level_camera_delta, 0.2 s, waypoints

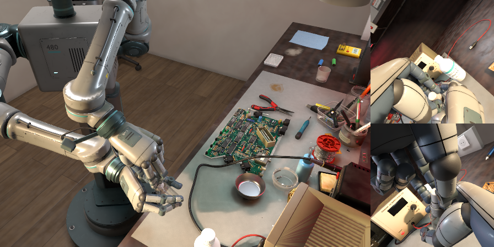R -20 583 441, 97 22 4, 4 0 -100, 26, tips 15 27 122, 24 68 123, 6 68 123, -8 32 79, -18 32 70. L -71 538 442, 30 95 -1, -77 25 58, 9, tips 15 -35 121, 23 -57 122, 6 -61 122, -8 -28 64, -17 -31 56. Camera 694, 0 65 76, 100 0 0

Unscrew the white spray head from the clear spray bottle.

R500500500500500500524t500489500i500512500m500512500r500500499l500500500 L500500500500500500491t501487495i499507498m500506498r500500499l500500501
